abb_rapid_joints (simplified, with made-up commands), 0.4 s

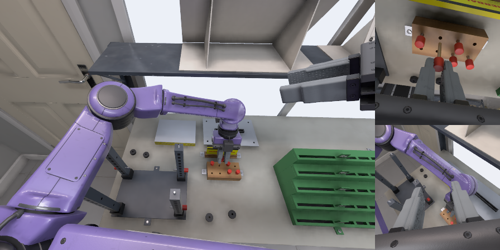R joints 153 80 80 128 -23 -79 -157, 349 -150 495, 41 70 -58, 86 -50 0, 43. L joints 103 -4 67 77 -24 -89 -82, 395 -105 108, -34 -3 -94, 7 -100 1, 14. Torso joints 739. Base. Head 6 52. Camera 125 7 649, 62 6 -78, 10 -99 0
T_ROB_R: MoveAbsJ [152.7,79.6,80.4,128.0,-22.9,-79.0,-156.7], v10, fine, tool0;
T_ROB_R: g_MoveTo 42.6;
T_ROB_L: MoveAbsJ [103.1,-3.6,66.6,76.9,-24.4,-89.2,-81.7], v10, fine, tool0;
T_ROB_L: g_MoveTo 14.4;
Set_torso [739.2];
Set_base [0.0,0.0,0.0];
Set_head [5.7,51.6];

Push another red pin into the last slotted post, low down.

T_ROB_L: MoveAbsJ [103.2,-3.7,66.9,76.7,-23.9,-89.9,-81.4], v10, fine, tool0;
T_ROB_L: g_MoveTo 0.0;
